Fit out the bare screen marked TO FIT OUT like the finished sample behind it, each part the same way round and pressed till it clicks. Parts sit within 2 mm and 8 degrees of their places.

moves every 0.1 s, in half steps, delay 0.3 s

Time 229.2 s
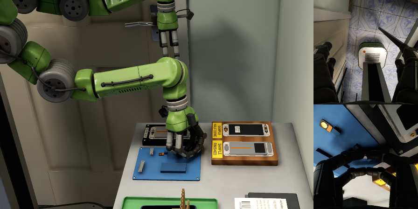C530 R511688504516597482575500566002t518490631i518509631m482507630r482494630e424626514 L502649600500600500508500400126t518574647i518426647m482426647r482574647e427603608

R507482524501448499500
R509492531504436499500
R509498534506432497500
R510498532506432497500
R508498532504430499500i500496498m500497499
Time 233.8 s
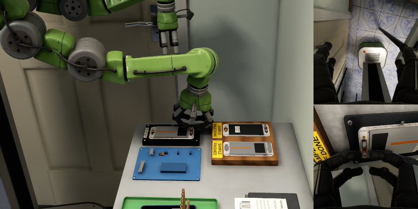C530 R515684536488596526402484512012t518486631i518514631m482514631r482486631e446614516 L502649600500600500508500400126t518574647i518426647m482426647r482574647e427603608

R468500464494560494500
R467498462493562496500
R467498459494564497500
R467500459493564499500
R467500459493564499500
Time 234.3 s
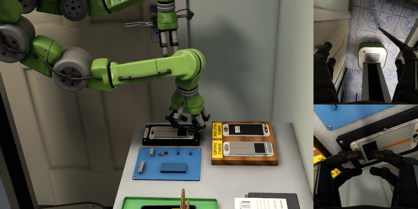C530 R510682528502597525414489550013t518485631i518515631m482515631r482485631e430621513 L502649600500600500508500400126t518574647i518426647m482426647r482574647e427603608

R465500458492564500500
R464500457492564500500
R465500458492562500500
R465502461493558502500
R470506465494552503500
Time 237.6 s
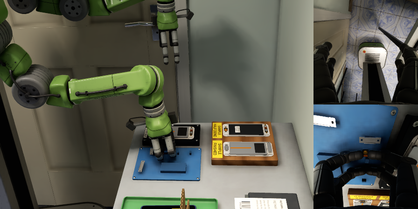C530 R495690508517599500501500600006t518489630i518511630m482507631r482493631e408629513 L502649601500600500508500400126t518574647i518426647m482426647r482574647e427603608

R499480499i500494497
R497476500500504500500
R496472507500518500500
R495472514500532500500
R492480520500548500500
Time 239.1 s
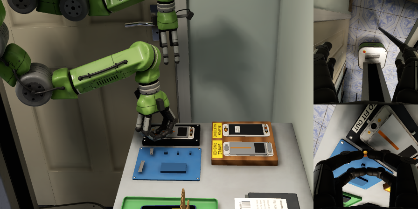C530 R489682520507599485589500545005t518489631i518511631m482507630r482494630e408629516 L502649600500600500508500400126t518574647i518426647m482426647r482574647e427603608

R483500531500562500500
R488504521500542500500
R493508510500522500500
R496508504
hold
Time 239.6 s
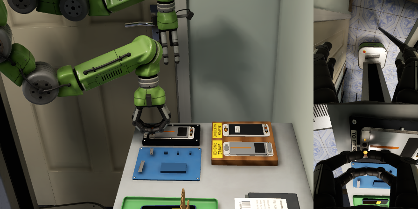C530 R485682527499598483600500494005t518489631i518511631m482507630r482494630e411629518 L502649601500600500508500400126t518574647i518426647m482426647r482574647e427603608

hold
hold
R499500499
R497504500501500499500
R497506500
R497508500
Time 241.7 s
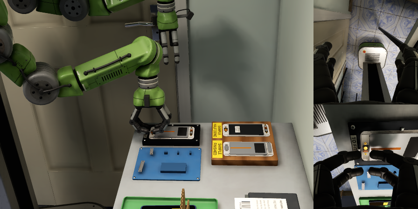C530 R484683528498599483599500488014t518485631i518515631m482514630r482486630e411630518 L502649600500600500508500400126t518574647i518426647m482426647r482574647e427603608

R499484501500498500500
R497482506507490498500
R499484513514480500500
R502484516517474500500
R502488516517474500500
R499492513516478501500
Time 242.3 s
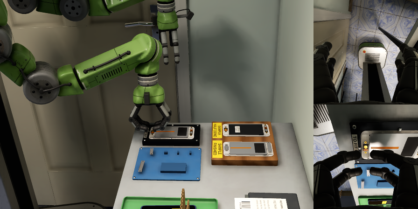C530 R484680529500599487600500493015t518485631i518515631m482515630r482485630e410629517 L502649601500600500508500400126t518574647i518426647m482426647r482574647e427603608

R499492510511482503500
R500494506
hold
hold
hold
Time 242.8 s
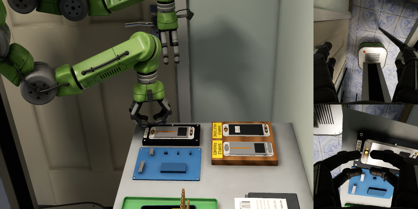C530 R484678533500600500599500514015t518485631i518515631m482515630r482485630e410629517 L502649600500600500508500400126t518574647i518426647m482426647r482574647e427603608

Rt500504502i500499502m500500503r500500503
Rt500515507i500499510m500500511r500500511
Rt500532508i500495519m500495520r500505520
Rt500544501i500494519m500494520r500506519
Rt500540492i500494512m500494512r500506512
Ri500490503r500506504
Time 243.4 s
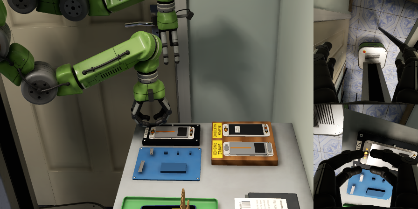C530 R485678533499600500599501514000t518501639i518516643m482516643r482484643e411629517 L502649600500600500508500400126t518574647i518426647m482426647r482574647e427603608

Rt500523483i500486500m500495500
Rt499513490i500490500m500496499r500504499
Rt495506493i500476491m500492491r500508491
Rt488491500i500474474m500496476r500504476
Rt486482502i500478458m500503460r500498461
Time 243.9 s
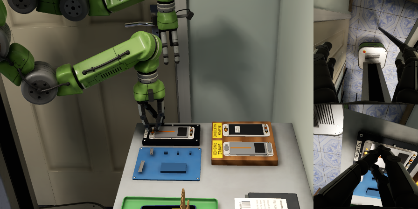C530 R485678533500600500599501514000t518524643i518534658m482509655r482491655e411629517 L502649600500600500508500400126t518574647i518426647m482426647r482574647e427603608

Rt487478503i500485461m500504465r500496465
Rt494485502m500504476r500496476
Rt497492500i500504489r500496490
Rt499498500i500502494m500503496
Rt500501500r500498498
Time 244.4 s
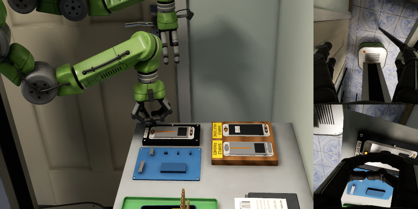C530 R485678533500600500599501514000t501501646i518510615m482509612r482491613e411629517 L502649600500600500508500400126t518574647i518426647m482426647r482574647e427603608

R497500500500492500500m500501499
R499500501500478500500
R499500501500464503500t500499501i500499499
R499500499500456503500t500500501
R499502499499452501500
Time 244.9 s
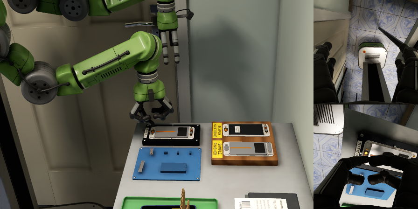C530 R485678533499600500598501521000t500500646i518512609m482511608r482489608e411629517 L502649600500600500508500400126t518574647i518426647m482426647r482574647e427603608

R499502501499450501500
R499500501497450503500
R499500501497450503500
R499500501499452501500
R497502500499452501500
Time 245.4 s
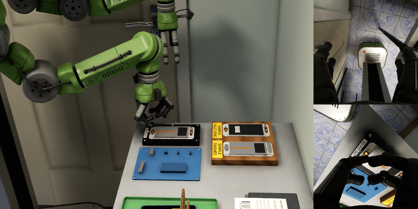C530 R485679533497600498579504561000t500500647i518511608m482511608r482489608e412627517 L502649600500600500508500400126t518574647i518426647m482426647r482574647e427603608

R497502500497450503500
R497502500497450503500
R499500501497452500500
R499500501497452500500
R496504501497458500500
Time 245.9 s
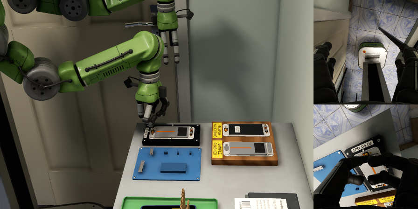C530 R485679533497600495547506588000t500500646i518511608m482511608r482489608e412626518 L502649600500600500508500400126t518574647i518426647m482426647r482574647e427603608

R497510500497472500500
R499514501500486500500
R499512501500496500500
R497510500
R499508499
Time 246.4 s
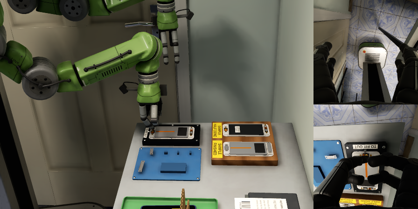C530 R485681534499600492512508599000t500500646i518511608m482511608r482489608e411626518 L502649601500600500508500400126t518574647i518426647m482426647r482574647e427603608

R499510499
R497518500
R497524500t499499501
R499532501
R499534501t500498502
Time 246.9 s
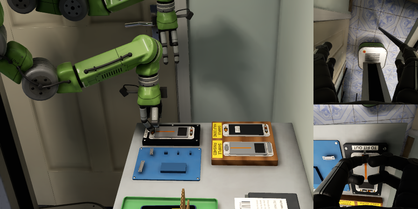C530 R485683533499600491512509599000t501501646i518511608m482511608r482489608e411626518 L501649600500600500508500400126t518574647i518426647m482426647r482574647e427603608

hold
hold
R497524500t500494504
R497516500
R497504500t500493505e497492500 Le500502500
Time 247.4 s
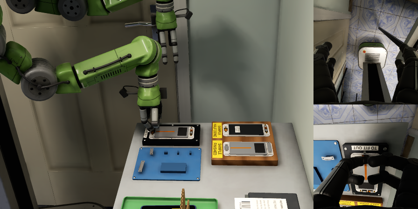C530 R485683533500600492512508599000t500504644i518511608m482511608r482489608e411627518 L501649600500600500508500400126t518574647i518426647m482426647r482574647e427603608

R497492500t500492505
R501486499t500491505
R507482496t500492503
R525484494t500498500
R545490494t500504498
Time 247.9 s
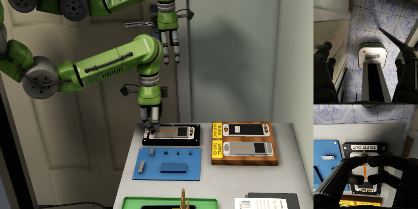C530 R485682534499600492512509599000t500498649i518511608m482511608r482489608e412625518 L502649601500600500508500400126t518574647i518426647m482426647r482574647e427603608

R555496492t500505498
R556500491
R540504494
R517510497t500501499
R501510499
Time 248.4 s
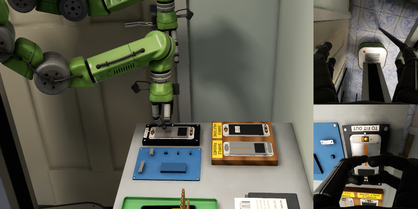C530 R497680532498600492512509599000t500499648i518511608m482511608r482489608e423623520 L502649600500600500508500400126t518574647i518426647m482426647r482574647e427603608

R497508500
R497508500
R497510500
R497516500
R499522501t500498501
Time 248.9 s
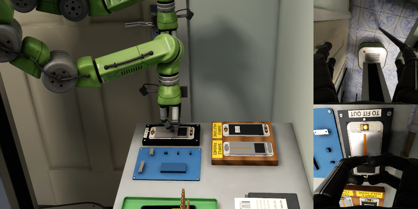C530 R499682531499600491512509599000t500501646i518511608m482511608r482489608e425623520 L502649600500600500508500400126t518574647i518426647m482426647r482574647e427603608

R497530500
R496536501t500498502
Rt500498502
hold
Rt500497503
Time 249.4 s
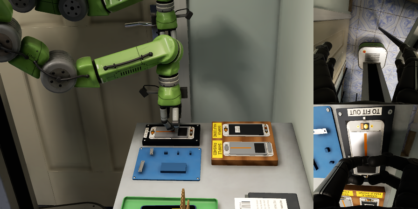C530 R500683531500600491513508599000t501503644i518511608m482511608r482489608e425623520 L501649600500600500508500400126t518574647i518426647m482426647r482574647e427603608

hold
hold
R496526501t500496504
R496518501
R496506501t500494505
R496496501t500493505
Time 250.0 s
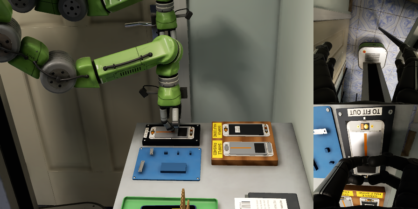C530 R500683531500600492512508599000t500503645i518511608m482511608r482489608e425623520 L501649600500600500508500400126t518574647i518426647m482426647r482574647e427603608

R500488500
R504484496t500494503
R524486490t500499500
R545490488t500501498
R556496488t500502498
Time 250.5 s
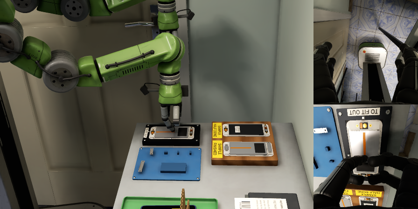C530 R500681532499600492512509599000t500497650i518511608m482511608r482489608e425623520 L502649601500600500508500400126t518574647i518426647m482426647r482574647e427603608

R554498488t500503497
R537504491
R517510497
R503510500
R497508500
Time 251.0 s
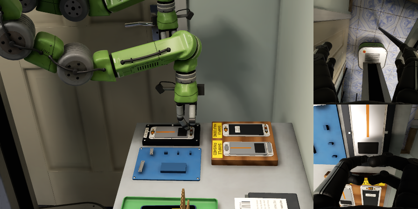C530 R513680528498600491512509599000t500499647i518511608m482511608r482489608e438618521 L502649601500600500508500400126t518574647i518426647m482426647r482574647e427603608

R496508499
R497510500
R497516500t500500501
R497522500
R497526500
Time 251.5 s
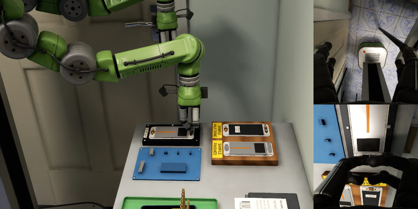C530 R514682528499600491512509599000t500501646i518511608m482511608r482489608e439618521 L502649600500600500508500400126t518574647i518426647m482426647r482574647e427603608

R496532501t500497502
R496534501t500495503
hold
Rt500493504
Rt500492505
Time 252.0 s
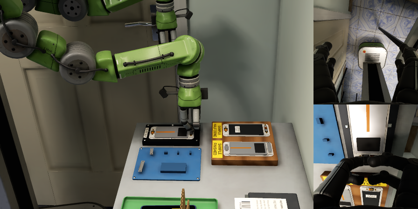C530 R515683528500600492513508599000t500505644i518511608m482511608r482488608e439618521 L501649600500600500508500400126t518574647i518426647m482426647r482574647e427603608

Rt500490506
R491520497t500489506
R491514497t500488507
R491504497t500486507
R493492496t501486507
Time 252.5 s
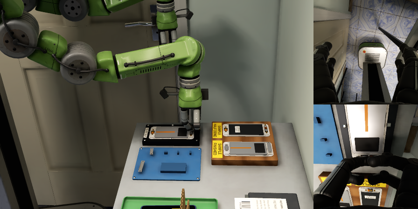C530 R515684529500600492512508599000t500507643i518511608m482511608r482488608e439618521 L501649601500600500508500400126t518574647i518426647m482426647r482574647e427603608

R493486496t501487506
R494482497t501487505
R496486507t500489503
R499490524t500503498
R500496528t499508496
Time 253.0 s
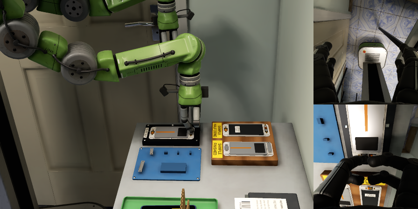C530 R514681528499600492512508599001t501494650i518511608m482511608r482488608e438618521 L502649601500600500508500400126t518574647i518426647m482426647r482574647e427603608

R502504518t499509496
R500510508
R499512501
R497510500
R497508500
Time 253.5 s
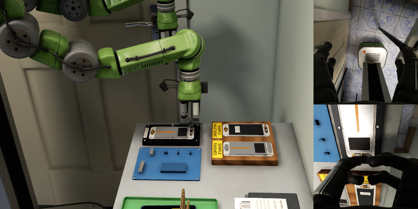C530 R515681533499600491512509599000t500499647i518511608m482511608r482488608e440617523 L502649601500600500508500400126t518574647i518426647m482426647r482574647e427603608

R497512500
R496518499
R496524499t500498502
R497526497t500496503
R496530499t500494503
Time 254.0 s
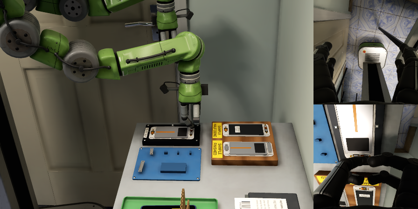C530 R515683533499600491512509599000t500502645i518511608m482511608r482488608e440617523 L502649600500600500508500400126t518574647i518426647m482426647r482574647e427603608

Rt500493504
Rt500491505
R492528500
Rt500490506
Rt500489506
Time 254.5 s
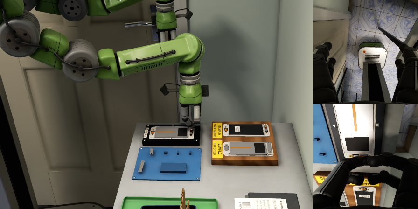C530 R516683533500600492512508599000t500506643i518511608m482511608r482488608e441617523 L501649600500600500508500400126t518574647i518426647m482426647r482574647e427603608

Rt500488507
R493532499t500486507
Rt501486507
Rt501485507
Rt501484507
Rt501483507
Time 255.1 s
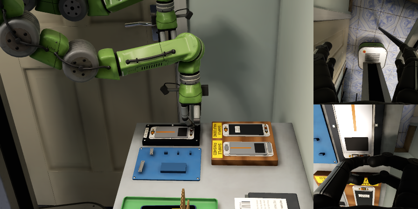C530 R516683533500600492512508599000t500505644i518511608m482511608r482488608e441617523 L501649601500600500508500400126t518574647i518426647m482426647r482574647e427603608

hold
R490528496t501483508
R489522495t501483508
R490510493t501482508
R490498493t501481508
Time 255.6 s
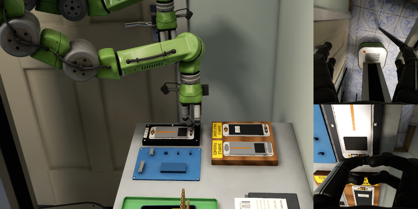C530 R516683534500600492512508599000t500503645i518511608m482511608r482488608e441617523 L501649601500600500508500400126t518574647i518426647m482426647r482574647e427603608

R490490493t502482507
R491484492t501483506
R484480490500500500500t501487504
R473476490503498500500t500503498
R455476492506496500500t499513495
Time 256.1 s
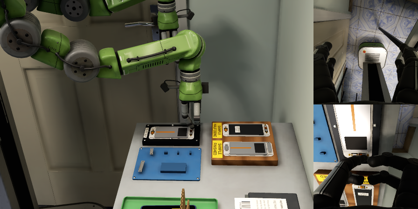C530 R515681534499600492512508599004t501491651i518511608m482511608r482488608e440617523 L502649601500600500508500400126t518574647i518426647m482426647r482574647e427603608

R438480490507494498500t499514494
R435486487508494500500
R440490487507496501500
R453494491506496500500
R469498495t500501500
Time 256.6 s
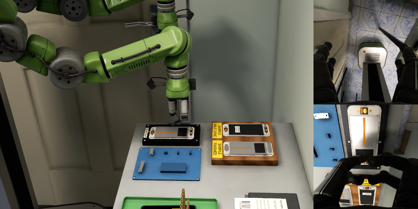C530 R503675530500600497508503600000t500499647i518511608m482511608r482488608e427621519 L502649600500600500508500400126t518574647i518426647m482426647r482574647e427603608

R482498496501500501500
hold
hold
hold
Rt501496501i500501504m500501504r500500504
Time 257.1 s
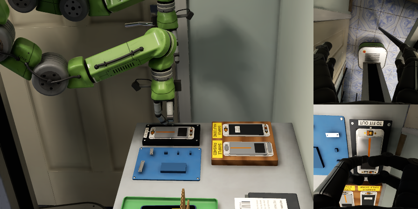C530 R495674529500600500507500600000t500500647i518511608m482511608r482488608e419623517 L502649600500600500508500400126t518574647i518426647m482426647r482574647e427603608

Rt505478506i500509521m500509521r500491521
Rt510454507i500533537m500533537r500467537
Rt514440499i500549532m500549532r500451532
Rt511450493i500550515m500551515r500449515
Ri500532502
